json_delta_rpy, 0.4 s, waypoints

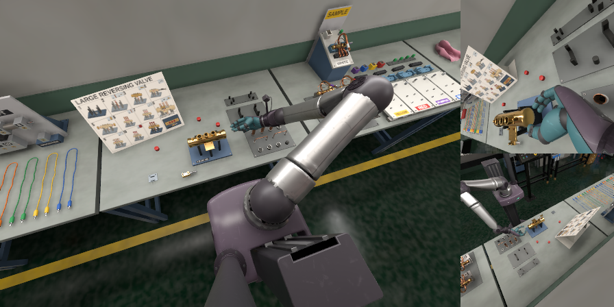R 472 -37 130, -15 97 -19, 79 0 -61, 32, tips 15 23 124, 23 70 125, 6 70 125, -10 40 66, -22 40 59. Base. Camera 3 133 823, 44 -14 -89, -30 -95 0

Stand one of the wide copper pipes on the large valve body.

{"arm": {"position": {"x": 4.7, "y": -37.2, "z": 8.6}, "rotation": {"roll": -23.7, "pitch": -6.0, "yaw": 20.6}, "grip": 0.31, "thumb": {"thumb_x": 0.0, "thumb_y": 1.8, "thumb_z": 0.3}, "index": {"index_x": 0.1, "index_y": -0.2, "index_z": 0.2}, "middle": {"middle_x": 0.0, "middle_y": -0.8, "middle_z": 0.0}, "ring": {"ring_x": -1.0, "ring_y": 0.0, "ring_z": 0.0}, "little": {"little_x": 0.2, "little_y": 0.0, "little_z": -0.3}}, "base": {"forward": 0.0, "left": 0.1, "turn_left": 0.0}}
